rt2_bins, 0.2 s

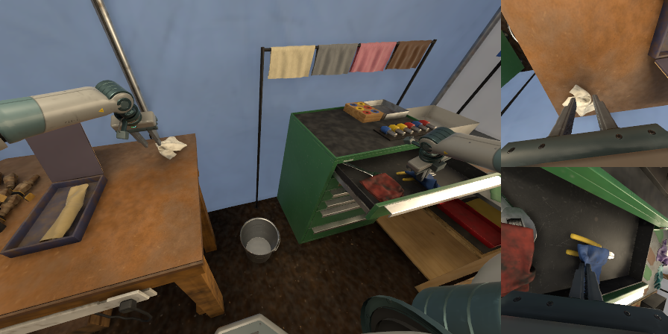R 455 -883 49, 5 -52 -85, -2 -86 52, 3. L 827 219 178, 45 0 -89, 0 100 0, 40. Base. Head -15 42. Camera 136 -24 592, 71 -19 -67, -26 -97 0

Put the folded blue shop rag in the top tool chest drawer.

0 128 139 122 124 128 127 255 128 128 128 128 128 128 174 128 128 128 128 128
